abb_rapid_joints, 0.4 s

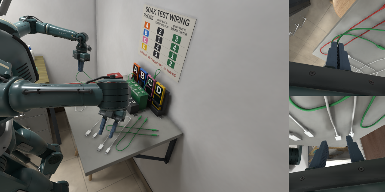R joints 94 24 -122 90 -71 97 -160, 372 -199 43, -48 -42 -77, 66 -75 0, 40. L joints 88 72 -95 104 -84 89 -122, 396 363 93, -15 -7 -99, 45 -89 0, 2. Torso joints 413. Base. Camera 192 -689 606, 49 68 -55, 85 -51 14
T_ROB_R: MoveAbsJ [94.5,23.6,-121.7,90.2,-70.9,97.4,-160.3], vmax, fine, tool0;
T_ROB_R: g_MoveTo 40.0;
T_ROB_L: MoveAbsJ [88.1,72.3,-94.9,103.9,-84.1,88.5,-121.7], vmax, fine, tool0;
T_ROB_L: g_MoveTo 2.0;
Set_torso [413.5];
Set_base [0.0,0.0,0.0];

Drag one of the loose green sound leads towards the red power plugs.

T_ROB_L: MoveAbsJ [84.3,75.3,-101.3,102.5,-87.3,79.6,-126.7], vmax, fine, tool0;
T_ROB_L: g_MoveTo 0.1;
Set_base [-0.1,-0.1,0.0];
